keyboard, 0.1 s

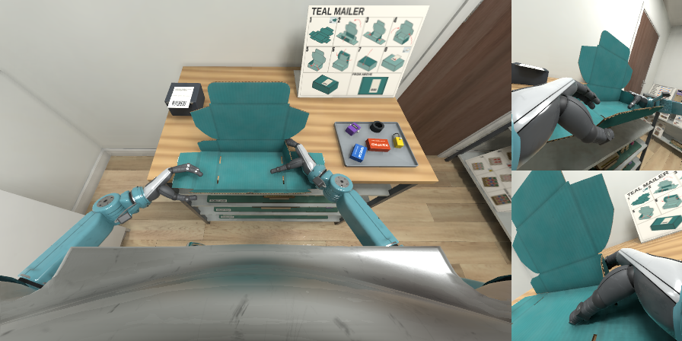R 69 527 340, -93 32 17, 10 -23 97, 96, tips 21 -11 124, 21 95 126, 4 106 125. L -185 511 221, 92 39 -4, -19 36 -91, 57, tips 15 -11 124, 21 -83 125, 4 -83 125. Base. Head 0 62. Camera 547, 0 88 47, 100 0 0

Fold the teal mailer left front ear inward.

R> x1 L> d8 r5 w13 k2 j1 x1
